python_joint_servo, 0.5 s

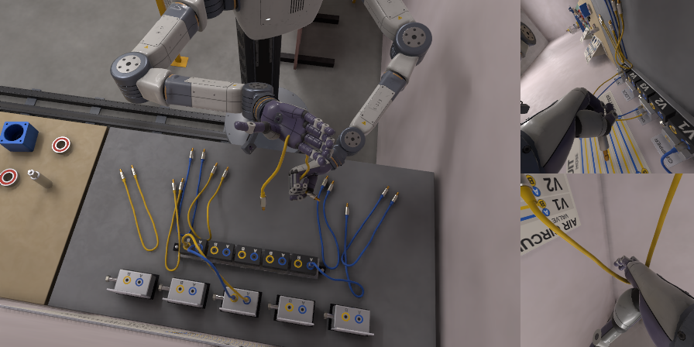R joints 98 49 -86 103 -31 -53 -16, 680 -245 573, 50 -46 74, 69 72 -2, 96, tips 15 -35 107, 21 129 108, 4 129 109, -12 130 105, -30 123 86. L joints 84 9 -101 66 7 13 -3, 686 -179 179, 81 -53 -24, 55 83 2, 0, tips 35 -65 102, 21 -42 63, 6 -40 64, -10 -38 58, -22 -38 55. Torso joints 710. Base. Camera 962 -377 1184, -36 12 -92, 34 94 -1
right.servo_j([1.703, 0.862, -1.500, 1.806, -0.542, -0.924, -0.280])
right.gripper.move(0.096)
right.move_thumb(0.015, -0.035, 0.107)
right.move_index(0.021, 0.129, 0.108)
right.move_middle(0.004, 0.129, 0.109)
right.move_ring(-0.012, 0.130, 0.105)
right.move_little(-0.030, 0.123, 0.086)
left.servo_j([1.463, 0.164, -1.771, 1.159, 0.114, 0.235, -0.048])
left.gripper.move(0.000)
left.move_thumb(0.035, -0.065, 0.102)
left.move_index(0.021, -0.042, 0.063)
left.move_middle(0.006, -0.040, 0.064)
left.move_ring(-0.010, -0.038, 0.058)
left.move_little(-0.022, -0.038, 0.055)
torso.move(0.710)
base.move(0.000, 0.000, 0.000)

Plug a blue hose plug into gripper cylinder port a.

right.servo_j([1.642, 0.838, -1.463, 1.764, -0.814, -0.985, -0.163])
right.move_little(-0.030, 0.125, 0.084)
left.servo_j([1.461, 0.165, -1.769, 1.159, 0.114, 0.234, -0.050])
left.move_thumb(0.033, -0.067, 0.100)
left.move_index(0.021, -0.041, 0.061)
left.move_little(-0.022, -0.037, 0.055)
